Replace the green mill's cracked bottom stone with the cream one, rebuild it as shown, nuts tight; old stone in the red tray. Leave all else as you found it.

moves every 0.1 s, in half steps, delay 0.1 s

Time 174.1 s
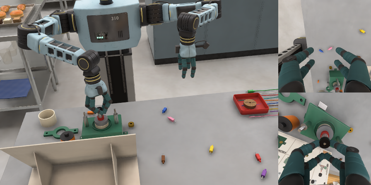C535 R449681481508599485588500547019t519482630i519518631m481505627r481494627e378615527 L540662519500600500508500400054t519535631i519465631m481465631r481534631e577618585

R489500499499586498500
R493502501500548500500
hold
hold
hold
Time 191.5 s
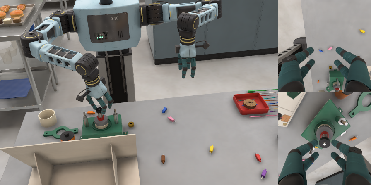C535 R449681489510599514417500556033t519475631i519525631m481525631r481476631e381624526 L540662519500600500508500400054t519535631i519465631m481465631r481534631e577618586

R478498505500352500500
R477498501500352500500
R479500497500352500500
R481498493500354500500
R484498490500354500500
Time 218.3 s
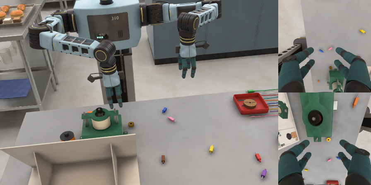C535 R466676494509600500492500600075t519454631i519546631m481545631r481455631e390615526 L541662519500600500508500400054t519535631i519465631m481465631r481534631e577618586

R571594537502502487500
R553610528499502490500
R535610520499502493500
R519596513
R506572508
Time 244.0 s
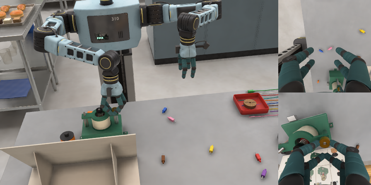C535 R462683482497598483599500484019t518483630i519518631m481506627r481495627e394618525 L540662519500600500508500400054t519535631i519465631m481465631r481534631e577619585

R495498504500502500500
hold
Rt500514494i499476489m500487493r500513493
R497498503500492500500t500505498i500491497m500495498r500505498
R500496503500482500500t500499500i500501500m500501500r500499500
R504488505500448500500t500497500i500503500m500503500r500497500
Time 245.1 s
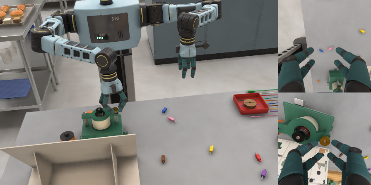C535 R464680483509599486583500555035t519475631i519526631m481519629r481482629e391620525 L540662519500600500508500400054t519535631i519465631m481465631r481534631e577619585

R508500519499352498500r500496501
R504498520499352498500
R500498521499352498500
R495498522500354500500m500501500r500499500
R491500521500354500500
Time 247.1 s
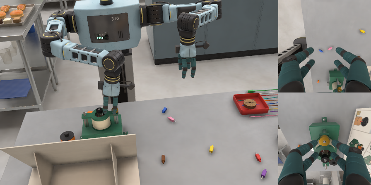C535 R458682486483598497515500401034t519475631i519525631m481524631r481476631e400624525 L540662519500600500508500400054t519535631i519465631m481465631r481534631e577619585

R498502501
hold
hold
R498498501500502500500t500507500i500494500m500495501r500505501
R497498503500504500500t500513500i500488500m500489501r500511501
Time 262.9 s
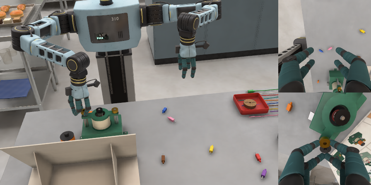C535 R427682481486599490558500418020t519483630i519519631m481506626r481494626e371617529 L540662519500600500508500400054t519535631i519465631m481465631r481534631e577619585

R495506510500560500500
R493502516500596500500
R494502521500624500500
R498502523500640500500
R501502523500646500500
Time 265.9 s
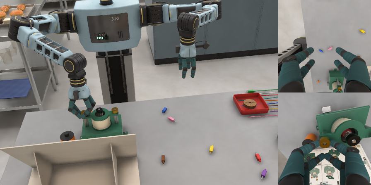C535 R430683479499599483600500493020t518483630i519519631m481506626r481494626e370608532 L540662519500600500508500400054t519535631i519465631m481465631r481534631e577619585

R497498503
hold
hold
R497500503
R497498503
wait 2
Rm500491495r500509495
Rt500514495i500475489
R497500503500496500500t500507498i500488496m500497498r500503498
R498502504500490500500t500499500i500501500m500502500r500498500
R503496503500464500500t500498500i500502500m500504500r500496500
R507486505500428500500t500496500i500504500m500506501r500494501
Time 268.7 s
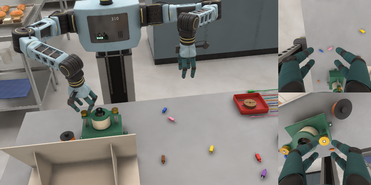C535 R430680488499599517400500499032t518476631i519525631m481524631r481475631e372619529 L540662519500600500508500400054t519535631i519465631m481465631r481534631e577619585

R479498497500352500500
R481498493500354500500
R485500489500354500500
R487500485500354500500
R491500484500354500500
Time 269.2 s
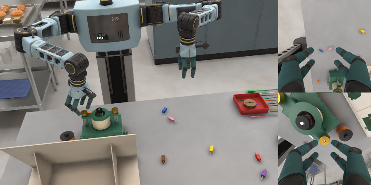C535 R427680486486599509447500415032t518476631i519525631m481524631r481475631e374619528 L540662519500600500508500400054t519535631i519465631m481465631r481534631e577619585

R496506483500358500500e494494502
R500516484498366501500
R501518489498398501500
R500512494500442500500
R499504498500476500500
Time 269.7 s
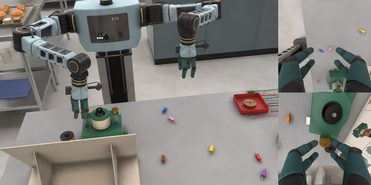C535 R426682482484598493539500408032t518476631i519525631m481524631r481475631e372619529 L540662519500600500508500400054t519535631i519465631m481465631r481534631e577619585

hold
hold
R498500504500502500500i500499500
R498500504500504500500t500510500i500489500m500490500r500511500
R498500504500506500500t500504499i500492498m500493498r500507498
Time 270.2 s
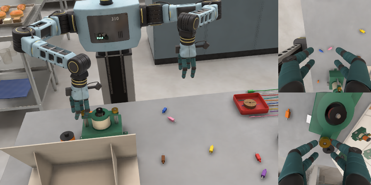C535 R426683482484598492543500410031t518476631i519524631m481524631r481476631e372619529 L540662519500600500508500400054t519535631i519465631m481465631r481534631e577619585

R498498501500506500500t500502500i500499500m500497500r500503500
R497498503500506500500t500499500m500496500r500504500
R498498504500508500500t500499500m500498501r500502501
R498500504500510500500m500497501r500503501
R498500504500514500500t500504499i500493498m500496499r500504499
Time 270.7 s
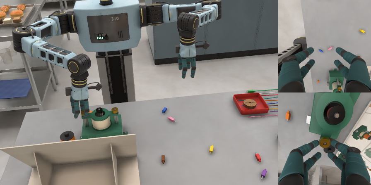C535 R426683482484598493539500408027t518479631i519522631m481516631r481484631e372619529 L540662519500600500508500400054t519535631i519465631m481465631r481534631e577619585

R497500505500522500500t500512497i500482494m500485494r500515494
R496498508500550500500t500517494i500473488m500477488r500523488
R496498514499582498500i500474488
R497498518499612498500t500518493i500471487m500483491r500516491
R501498520499632498500t500519492i500470485m500482490r500518490
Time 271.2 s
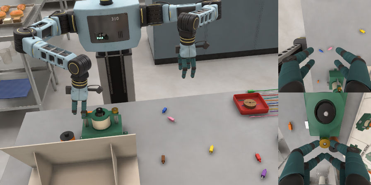C535 R426683484483598499504500400021t518482630i519519630m481505627r481494627e373619528 L540662519500600500508500400054t519535631i519465631m481465631r481534631e577619585

R504498520500642500500
R508498519500646500500e504504499
R511498517500646500500
R513498512500646500500
R516498510500648500500
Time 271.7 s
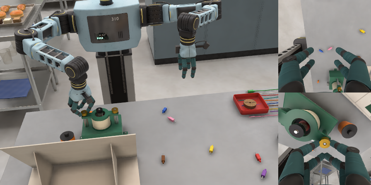C535 R429683488492598516409500458020t518482630i519518630m481505627r481495627e374621528 L540662519500600500508500400054t519535631i519465631m481465631r481534631e577620585

R517498504500648500500e484498506
R517498501499648498500e480494507
R515498496499646498500
R512498492499646498500
R511498488500648500500
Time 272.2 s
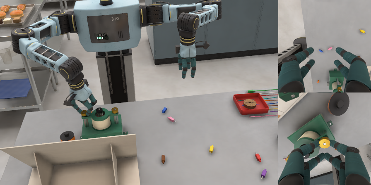C535 R433683487509599514415500553020t518482630i519518630m481505627r481495627e370620529 L540662519500600500508500400054t519535631i519465631m481465631r481534631e577619585

R507498486500648500500
R503498485499648498500
R500498484499646498500e487478509
R496498483499646498500e495472507
R491498484500646500500
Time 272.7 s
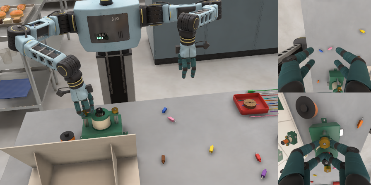C535 R435683483517599498510500599020t518482630i519518630m481505627r481495627e366618531 L540662519500600500508500400054t519535631i519465631m481465631r481534631e577619585

R488498486500648500500
R485498489499648498500
R481498493499646498500
R480498496499634498500
R483498499500616500500
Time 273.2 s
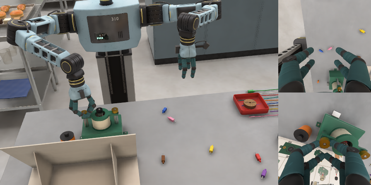C535 R432683480507598484593500536020t518482630i519518630m481505627r481495627e367612532 L540662519500600500508500400054t519535631i519465631m481465631r481534631e577619585

R487498500500578500500
hold
hold
R497498503t501514495i499478491m500489494r500510495
Rt501509498i499487496m500497499r500503499e507492499
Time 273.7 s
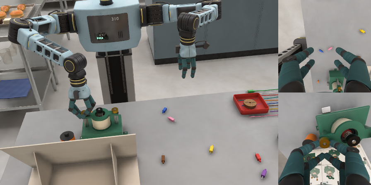C535 R430683479499598483600500493020t518482630i519518630m481505627r481494627e369610531 L540662519500600500508500400054t519535631i519465631m481465631r481534631e577619585

Ri499486496
Ri499486495
Rt500509497i499485495
Rt500507498i499488497m500497499r500503499
R500500503500494500500t500502499i500496499m500499499r500501499
R500498503500484500500t500499500i500501500m500501500r500499500
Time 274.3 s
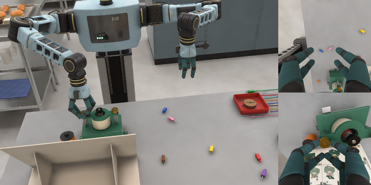C535 R430683479499598483600500493021t518482631i519520631m481506628r481493628e370609532 L540662519500600500508500400054t519535631i519465631m481465631r481534631e577619585

R505488503500450500500t500497500i500503500m500503500r500497500
R510480505500412500500t500495500i500505500m500505500r500495500
R514480507500380500500t500493500i500506500m500513502r500488502
R515488511500364500500t500495500i500503499m500513502r500487502
R514494514500356500500t500499500i500500499m500511502r500489502
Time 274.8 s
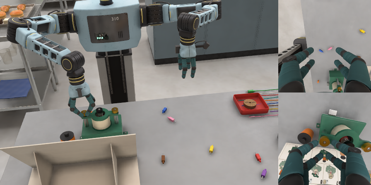C535 R432681480506599484593500537032t518476631i519525632m481512629r481487628e367610532 L540662519500600500508500400054t519535631i519465631m481465631r481534631e577619585

R511498517500354500500
R507500520500352500500t500502500i500499500m500504501r500496501
R503500521499354498500
R498498523499352498500e513516491
R494498521500354500500
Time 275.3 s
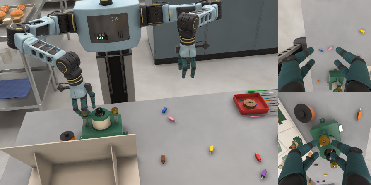C535 R435680484517599500499500600033t518476631i519525631m481524631r481476631e366617531 L540662519500600500508500400054t519535631i519465631m481465631r481534631e577620585

R490498519500352500500
R486500517500352500500
R483500514500352500500
R481500511500354500500
R480500507500354500500
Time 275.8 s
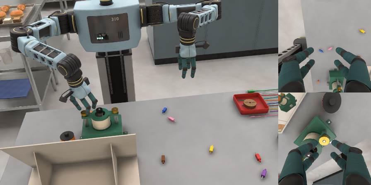C535 R433680487509599514415500553033t518476631i519525631m481524631r481476631e370619529 L540662519500600500508500400054t519535631i519465631m481465631r481534631e577620585

R480498504500354500500e526496491
R480498498500354500500
R479498494500352500500
R481500490500352500500
R486500486500354500500
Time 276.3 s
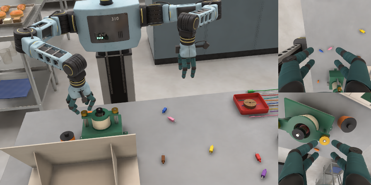C535 R428680487491599515415500448033t518476631i519525631m481524631r481476631e374619528 L540662519500600500508500400054t519535631i519465631m481465631r481534631e577619585

R490500485500354500500
R494502484500354500500
R497510484498360501500
R500518484498374501500e491500502
R501516492498416501500
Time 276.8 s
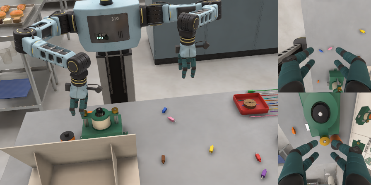C535 R426681484483599499507500400033t518476631i519525631m481524631r481476631e373620528 L540662519500600500508500400054t519535631i519465631m481465631r481534631e577619585

R499508496500458500500
hold
R498500501
R500500503500500500500
Rt500506500i500494500m500494500r500505500
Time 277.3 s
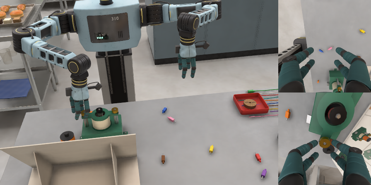C535 R427683482484598492543500410033t518476631i519525631m481524631r481476631e372619529 L540662519500600500508500400054t519535631i519465631m481465631r481534631e577619585

R498498501500502500500t500502500i500497500m500497500r500502500
R497498503500506500500t500508498i500488497m500487497r500512497
R497498503500506500500t500505500i500495500m500495500r500504500
R498500504500508500500t500501501i500501501m500496501r500503501
R498498504500508500500t500498500m500499501r500501501
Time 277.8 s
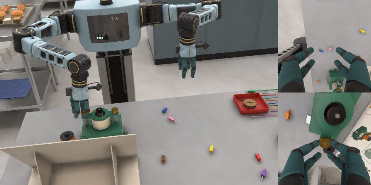C535 R427683482484598493541500409023t518481631i519520631m481515630r481483630e372619529 L540662519500600500508500400054t519535631i519465631m481465631r481534631e577619585

R497500503500510500500t500503499i500496499m500498500
R497500503500514500500t500511496i500483494m500487494r500513495
R497500505500522500500t500518493i500473488m500477488r500523489
R496500508499550498500t500521491i500470485m500476486r500525486
R496498514499582498500m500483490r500517490
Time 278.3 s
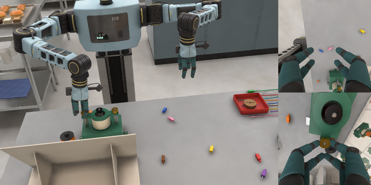C535 R426683482483598495530500405020t518482630i519519631m481505627r481493627e373620528 L540662519500600500508500400054t519535631i519465631m481465631r481534631e577619585

R499498517500612500500i500470485r500517490
R501498520500632500500
R504498520500642500500
R508498519500646500500
R511498517500646500500e500502500
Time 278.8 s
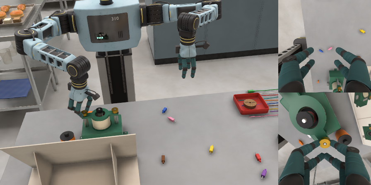C535 R427683487487598511436500423020t518483630i519519631m481504626r481494627e374621528 L540662519500600500508500400054t519535631i519465631m481465631r481534631e577619585

R515498511500648500500e494500502
R515498508500648500500e490496503
R517498504499648498500e481500506
R517498501499646498500e481498506
R516498497500646500500
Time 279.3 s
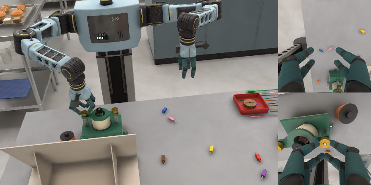C535 R431683488502599517401500512020t518483630i519519631m481504626r481494627e372621528 L541662519500600500508500400054t519535631i519465631m481465631r481534631e577619585

R515498493500646500500
R511498488500648500500
R507498486499648498500
R503498485499648498500
R500498484499646498500
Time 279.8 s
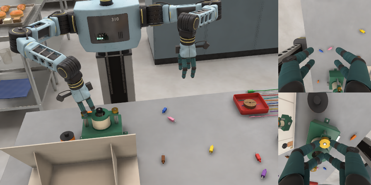C535 R435683485516599506467500594019t518483630i519519631m481504626r481494627e367620530 L540662519500600500508500400054t519535631i519465631m481465631r481534631e577620585

R497498484500648500500
R493498485500648500500e503472503
R488498486500648500500
R485498489499646498500
R484498493499644498500
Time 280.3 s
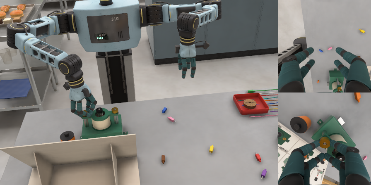C535 R433683480511599487577500564019t518483630i519519631m481504626r481494627e366614532 L540662519500600500508500400054t519535631i519465631m481465631r481534631e577619585

R482498497500634500500
R483498499500618500500
R488498502500578500500
hold
R497498503500512500500
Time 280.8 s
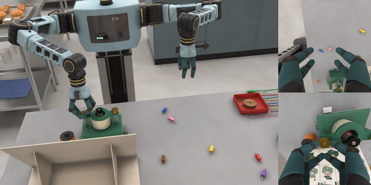C535 R430683479499598483600500495019t518483630i519519631m481504626r481494627e369612531 L540662519500600500508500400054t519535631i519465631m481465631r481534631e577619585

hold
hold
R500498503500494500500t500515494i500477490m500487493r500513493
R503496503500482500500t500505498i500492497m500496498r500505498
R505488503500448500500t500499500i500501500m500501500r500499500
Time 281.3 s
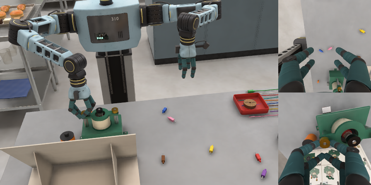C535 R430683479499598483600500496020t518482630i519519631m481505627r481493627e369612531 L540662519500600500508500400054t519535631i519465631m481465631r481534631e577619585

R512478505500412500500t500497500i500503500m500503500r500497500e488500505
R515478508500382500500t500496500i500505500m500504500r500495500e485504504
R515486511500364500500t500494500i500506500m500513502r500489502
R512496514500356500500t500497500i500503500m500514503r500488503
R509500516500354500500m500512503r500489503
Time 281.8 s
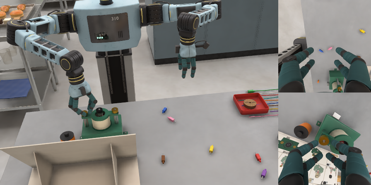C535 R434680481511599487577500564032t518476631i519525631m481513628r481485628e366612532 L540662519500600500508500400054t519535631i519465631m481465631r481534631e577619585

R507500518499354498500m500508502r500493502
R504498520499354498500r500496501
R498498523500352500500m500503501
R495498522500352500500r500498500
R491500521500352500500e525508489
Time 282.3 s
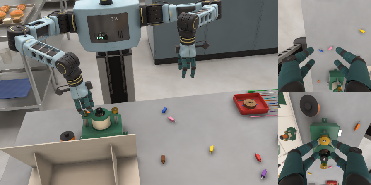C535 R435680485516599504477500597033t518476631i519525631m481524631r481477631e366618531 L540662519500600500508500400054t519535631i519465631m481465631r481534631e577619585

R487500519500354500500
R483500514500354500500
R481498511500354500500
R480498507500352500500
R479498503500352500500
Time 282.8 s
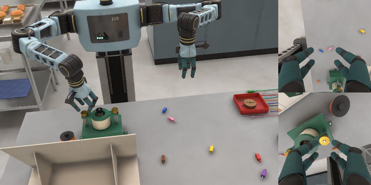C535 R432680488504599517403500523033t518476631i519525631m481524631r481475631e371620529 L540662519500600500508500400054t519535631i519465631m481465631r481534631e577619585

R479500500500352500500
R479500494500354500500
R482500491500354500500
R486500486500354500500e507490499
R489500483500352500500
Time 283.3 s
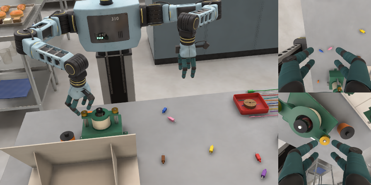C535 R427680486486599509445500417033t518476631i519525631m481524631r481475631e374620528 L540662519500600500508500400054t519535631i519465631m481465631r481534631e577619585

R493502482498354501500
R499510483498360501500
R501518486498376501500
R501516492501416502500
R499508496500458500500
